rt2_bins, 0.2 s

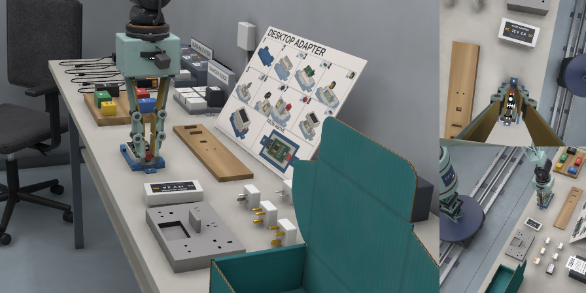R 806 99 55, 0 0 -100, -100 -1 0, 17. Camera 493 -1105 525, 35 87 -35, 93 -36 4

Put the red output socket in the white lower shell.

0 128 128 128 128 128 128 241
